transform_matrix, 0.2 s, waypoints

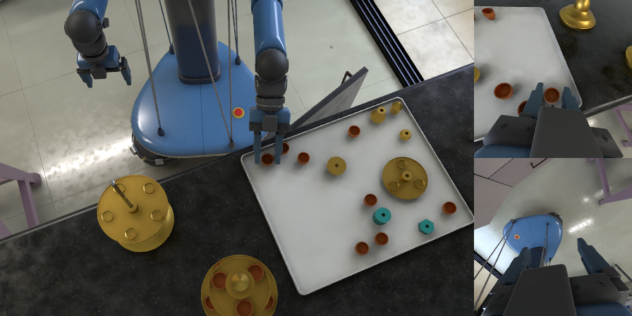R 240 -220 -1, 0 0 -100, 0 -100 0, 94. L 509 181 31, 76 -8 -64, -10 -99 0, 39. Base. Camera 910 74 1062, -37 3 -93, 8 100 0
right matrix: 1.000 0.000 0.000 0.240 0.000 -1.000 0.000 -0.220 0.000 0.000 -1.000 -0.001; gripper: 0.094
left matrix: 0.640 -0.100 0.762 0.509 -0.063 -0.995 -0.078 0.181 0.766 0.002 -0.643 0.031; gripper: 0.039
base: 0.000 0.000 0.000

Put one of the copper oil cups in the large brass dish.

right matrix: 1.000 0.000 0.000 0.240 0.000 -1.000 0.000 -0.220 0.000 0.000 -1.000 0.000
left matrix: 0.640 -0.097 0.762 0.510 -0.063 -0.995 -0.074 0.181 0.766 -0.001 -0.643 0.031; gripper: 0.023
